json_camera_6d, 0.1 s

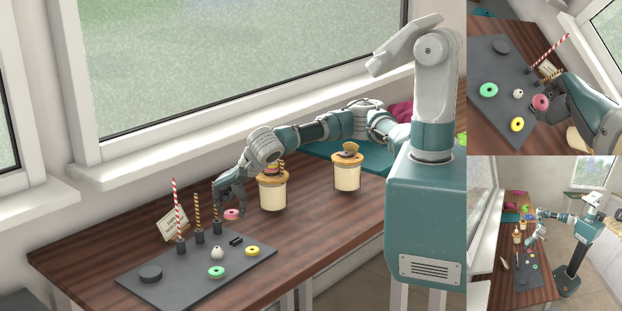R -6 145 1489, 9 89 44, -90 -12 42, 23, tips 15 19 124, 15 72 125, 6 44 72, -9 41 64, -21 39 58. Base. Camera 816, -6 -93 -37
{"arm": {"position": [-0.006, 0.145, 1.489], "rotation": [-0.427, 0.435, -0.793, -0.900, -0.117, 0.421], "gripper": 0.023, "thumb": [0.015, 0.019, 0.124], "index": [0.015, 0.072, 0.125], "middle": [0.006, 0.044, 0.072], "ring": [-0.009, 0.041, 0.064], "little": [-0.021, 0.039, 0.058]}, "base": [0.000, 0.000, 0.000]}

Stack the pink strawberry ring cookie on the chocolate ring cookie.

{"arm": {"position": [0.046, 0.106, 1.508], "rotation": [-0.464, 0.432, -0.774, -0.880, -0.122, 0.460], "gripper": 0.021, "thumb": [0.015, 0.021, 0.124], "index": [0.015, 0.070, 0.125], "middle": [0.006, 0.044, 0.072], "ring": [-0.010, 0.041, 0.064], "little": [-0.021, 0.039, 0.058]}, "base": [0.000, 0.000, 0.000]}
